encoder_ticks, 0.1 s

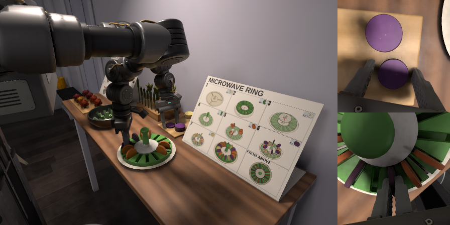R joints 86 -8 -118 113 -66 -14 52, 327 -3 49, 0 0 -100, -40 -92 0, 7. L joints 85 14 -120 78 -46 7 -113, 564 93 28, 0 -24 -97, -100 0 0, 59. Torso joints 806. Base. Camera 206 -695 497, 37 83 -43, 91 -42 -4
3027,1961,708,3336,1295,1890,2642,7,3019,2204,681,2934,1529,2132,763,59,806,0,0,2048

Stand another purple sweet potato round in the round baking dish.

3027,1963,708,3339,1297,1883,2642,20,3020,2205,681,2936,1529,2131,764,44,806,0,0,2048
